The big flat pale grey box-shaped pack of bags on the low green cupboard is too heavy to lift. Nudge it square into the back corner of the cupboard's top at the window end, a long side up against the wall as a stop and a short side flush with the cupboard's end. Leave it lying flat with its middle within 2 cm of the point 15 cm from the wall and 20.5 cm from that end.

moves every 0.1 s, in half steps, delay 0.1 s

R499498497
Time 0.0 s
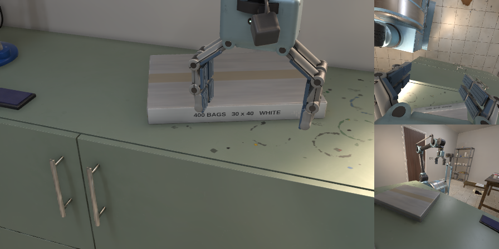C532 R520574378499600500406499533120

R494502504
R491508514500502500500
R482518532501504498500
R471526549501508498500
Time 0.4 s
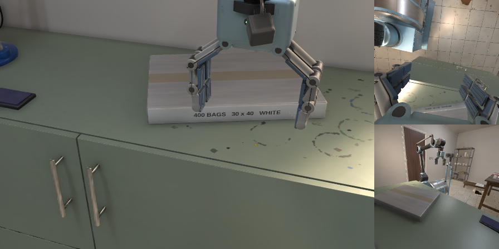C532 R518576382500600500406499534120

R461534564500510500500
R457538574500510500500
R455542579500510500500
R453542579500510500500
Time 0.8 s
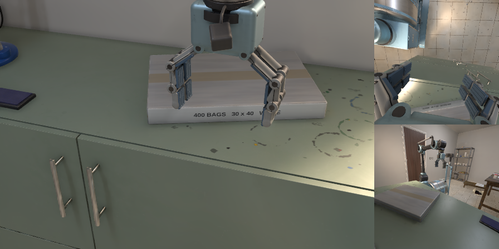C532 R510585398500600499409500541120

R453542579502510501500
R453542579502510501500
R455542579502510501500
R455540579502510501500
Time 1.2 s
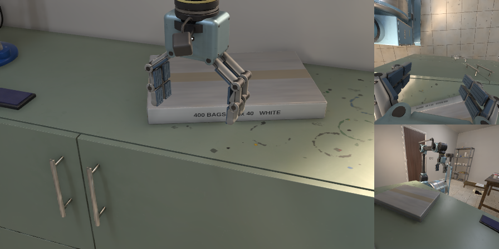C532 R500594416500600499412500548120

R455540579502512501500
R453542579503512499500
R454542581503510499500
R453542579502510501500
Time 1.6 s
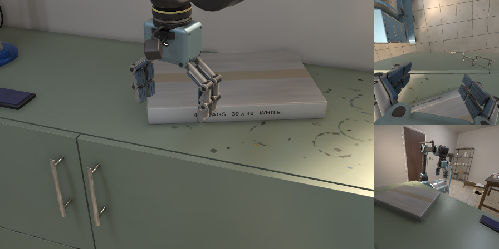C532 R491604433500600500416500555120

R455540579502510501500
R455540579502510501500
R455542579500510500500
R455542579500510500500
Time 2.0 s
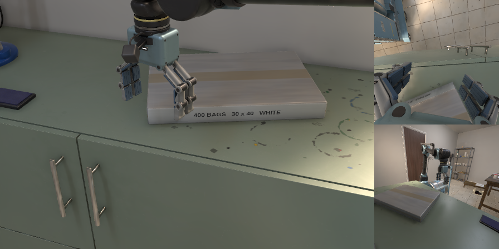C532 R481613451500600500421501561120

R457540576502510501500
R460534566502510501500
R469526553502508501500
R480518537
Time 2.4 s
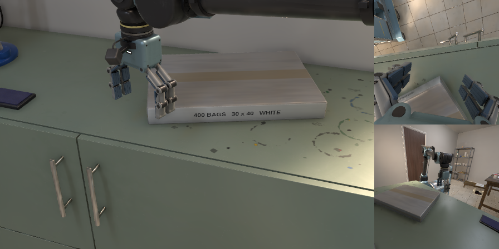C532 R473621466500600499425501567120

R489510519502502501500
R494502504
hold
hold
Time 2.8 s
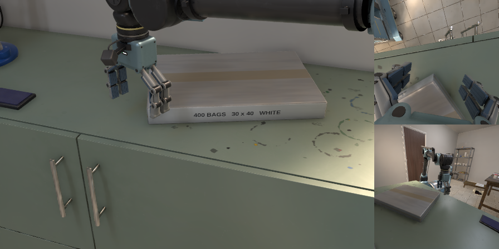C532 R472622469500600500426500567120

hold
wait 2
R500496496
hold
hold
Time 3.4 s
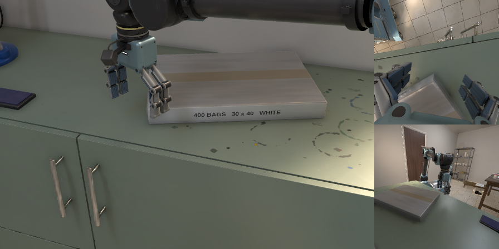C532 R472622468500600500426500567120

hold
R505512504
R512526509
R522540515
R529548519
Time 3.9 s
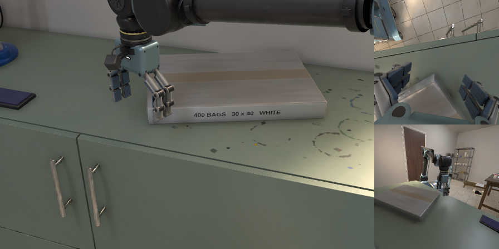C532 R474627470500600500426500567120

R533544527
R532530529
R528514528
R525504529
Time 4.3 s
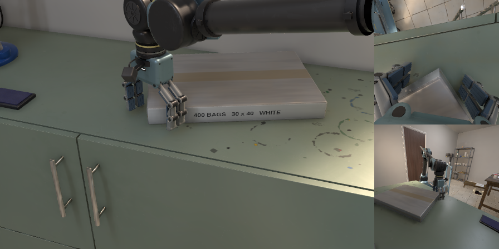C532 R482635477500600500426500567120

R525498529500502500500
R534498534500506500500
R544496542501512498500
R550496544501516498500
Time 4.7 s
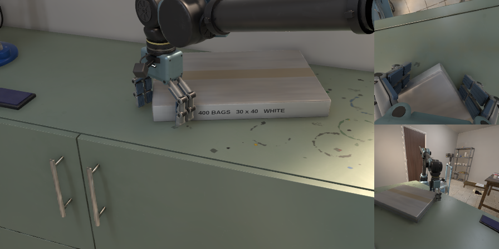C532 R487635483500600499428500569120

R553498546503518499500
R566500553503522499500
R580498560503526497500
R501498498500500500500
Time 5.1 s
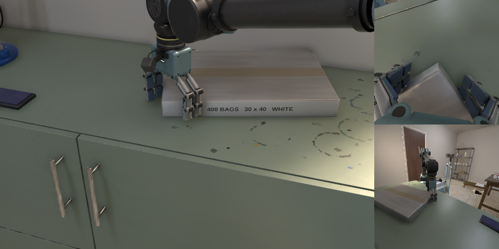C532 R490635487499600499432500574120

R497498497
hold
hold
R499498497
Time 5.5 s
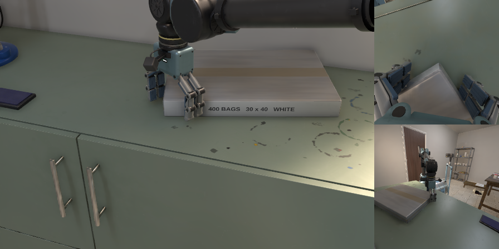C532 R491635487499600499432500574120

R499498497
R496498499
R492498505501504498500
R485498516503506499500
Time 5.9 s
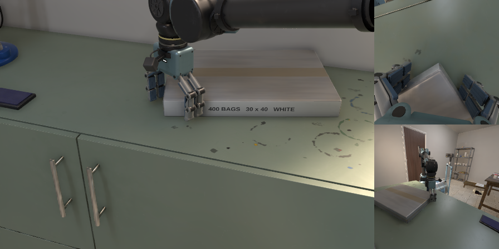C532 R490635487499600499433500574120

R479498526503508499500
R476498536503510499500
R470498540503512499500
R468498546500514500500
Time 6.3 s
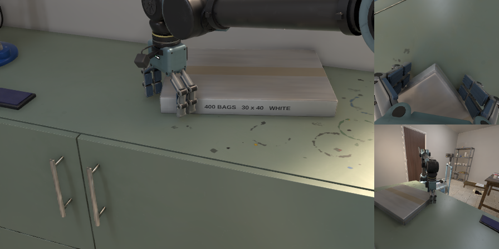C532 R486635493500600500441500581120

R466500549500516500500
R469500554502516501500
R471500555502516501500
R473498556502518501500
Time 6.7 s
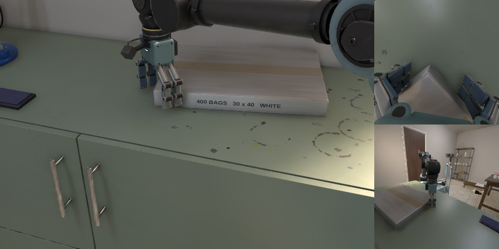C532 R480635503500600499454501589120

R476500559504518501500
R479498561502518501500
R486500561502518501500
R495500560504516501500
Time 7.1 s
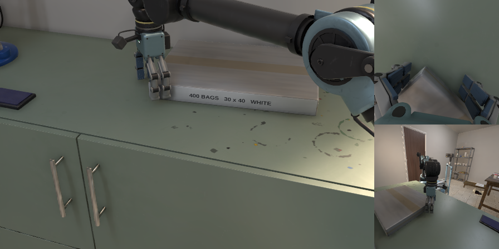C532 R475635515500600498469502595120

R510500548504512501500
R523500534503506499500
R541498516503500499500
R552498498502498501500
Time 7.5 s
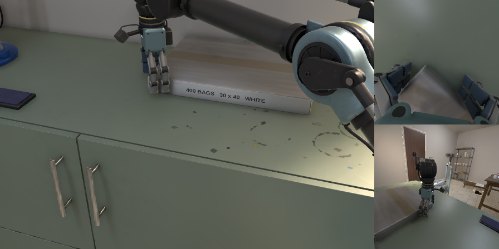C532 R479635521500600500478500597120

R563496487
R568496483
R571494482
R572494484
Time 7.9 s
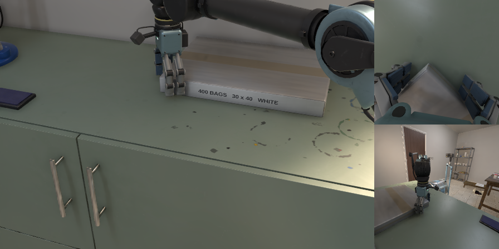C532 R489635518499600499475500597120

R574494485
R572494484
R572492484
R573492483
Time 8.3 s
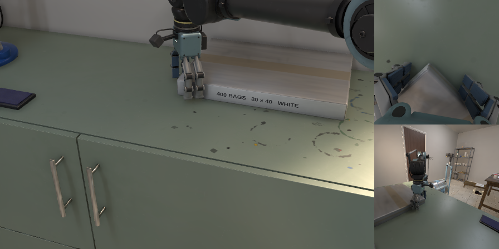C532 R503635513498600499475500597120

R572492484
R570494484
R572494484
R572494484
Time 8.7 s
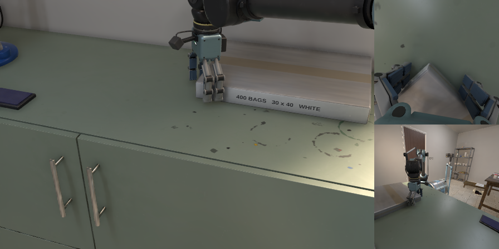C532 R513635509498600499474500597120

R568494485
R567494487
R564494488
R557496491501506496500
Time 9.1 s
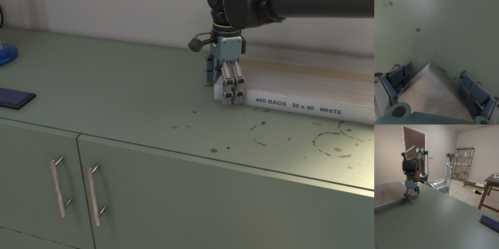C532 R523635506498600500474500596120

R554496493
R547494494
R544494497
R539494500
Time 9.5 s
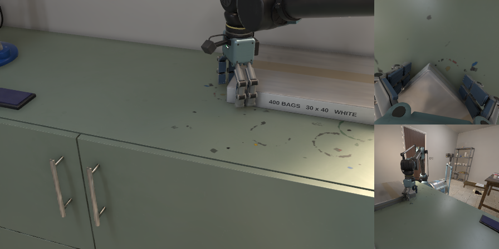C532 R530635503498600500474500596120

R532494501
hold
hold
hold
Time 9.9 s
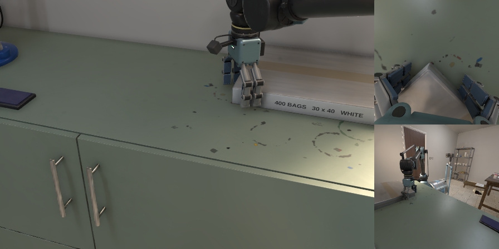C532 R532635503499600500475500597120

hold
hold
hold
R497496501
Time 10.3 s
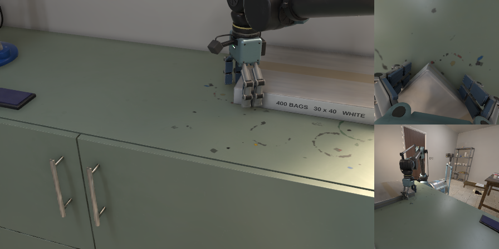C532 R532635503499600500475500597120

R482492496
R464482487
R453470478
R455450479
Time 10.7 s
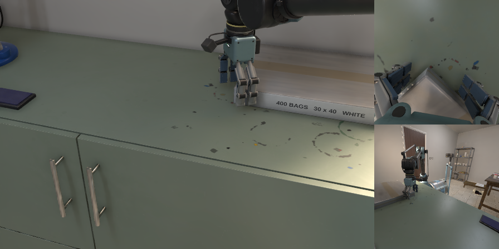C532 R526632501500600500476500597120

R462432481
R464416482
R466410483
R466412483
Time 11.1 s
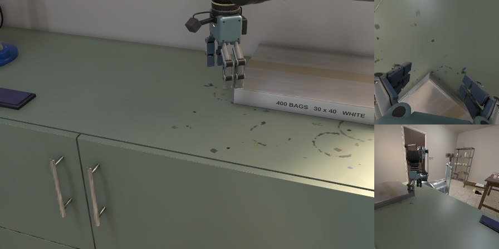C532 R518615497500600500476500597120

R468418484
R476436489
R484458492
R491480495
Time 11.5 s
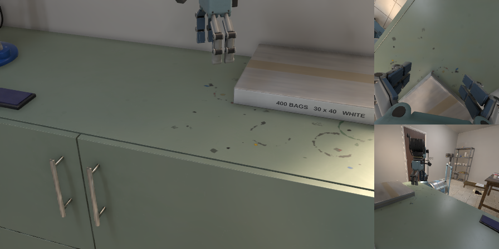C532 R513601495500600500476500597120

hold
hold
hold
hold
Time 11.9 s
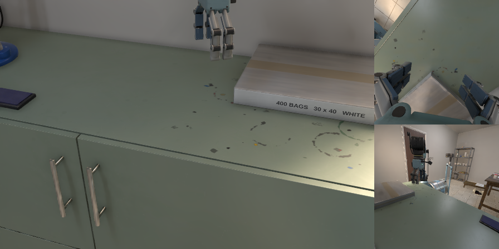C532 R513601495500600500476500597120

hold
hold
hold
hold
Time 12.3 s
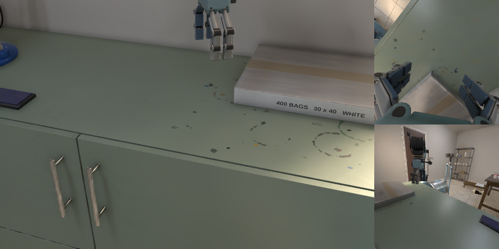C532 R513601495500600500476500597120

hold
hold
hold
hold
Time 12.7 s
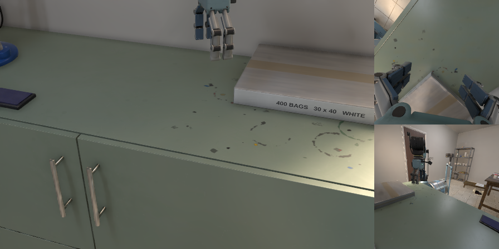C532 R513601495500600500476500597120

hold
hold
hold
hold
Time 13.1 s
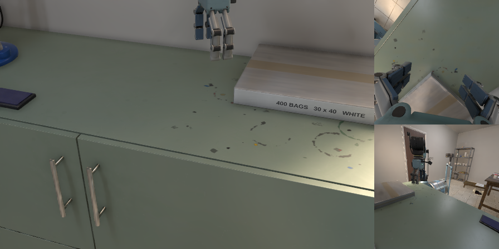C532 R513601495500600500476500597120

done
